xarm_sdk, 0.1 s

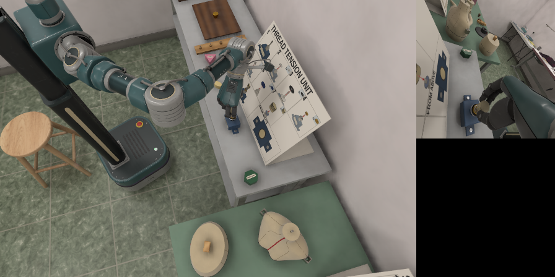R 418 -488 890, 0 -1 -100, -81 -58 1, 16, tips 16 31 124, 24 61 125, 6 62 125, -10 43 56, -22 41 51. Base. Camera 82 -878 1690, 22 39 -89, 82 -57 -5
arm.set_servo_cartesian([417.8, -487.9, 890.2, 179.7, -0.2, -54.3])
arm.set_gripper_position(140)
arm.move_thumb(15.5, 30.7, 124.4)
arm.move_index(23.7, 61.2, 124.9)
arm.move_middle(5.7, 61.8, 125.2)
arm.move_ring(-10.0, 42.5, 56.0)
arm.move_little(-21.7, 41.4, 51.2)
base.move(0.0, 0.0, 0.0)

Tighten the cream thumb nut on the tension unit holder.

arm.set_servo_cartesian([417.3, -487.4, 890.4, 179.7, -0.2, -52.8])
arm.set_gripper_position(14)
arm.move_thumb(15.5, 36.7, 122.4)
arm.move_index(23.7, 59.2, 123.9)
arm.move_middle(6.7, 58.9, 124.2)
arm.move_ring(-10.5, 42.0, 56.4)
arm.move_little(-21.1, 40.6, 52.0)
